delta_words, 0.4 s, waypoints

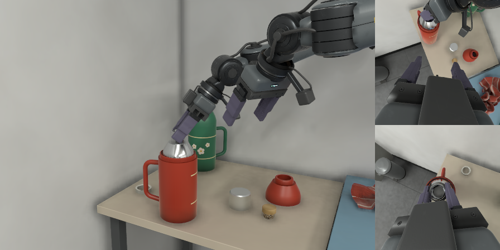R -25 244 867, -60 79 -5, -8 0 100, 38. L 126 162 728, -29 83 49, 86 0 51, 77. Base. Camera 475, 0 24 97, 100 0 0

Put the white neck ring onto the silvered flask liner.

R up 1 tipaway 0 open 20 L right 0
